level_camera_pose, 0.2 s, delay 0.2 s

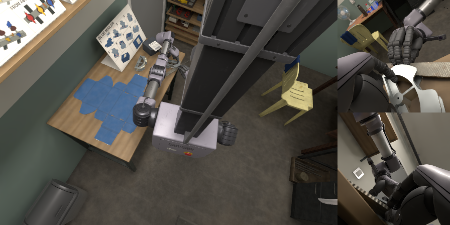R 200 1103 918, -65 6 76, -9 -100 1, 0, tips 15 39 124, 21 53 125, 5 53 125, -11 54 121, -29 50 109. L 144 1086 976, 0 100 1, -98 0 18, 53, tips 16 3 125, 24 -86 127, 5 -44 73, -11 -40 65, -27 -38 58. Base. Camera 1940, 9 90 42, 99 -10 0
R550776479435506576491400501000t500500500i500500500m500500500r500500500l500500500 L536772494500600501402500518053t500500500i500500500m500500500r500500500l500500500 B500500500

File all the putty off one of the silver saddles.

R554775483435506576491400501000t507536480i498478488m500488494r500497499 L536774493502600500402502519061t499501499i501490499
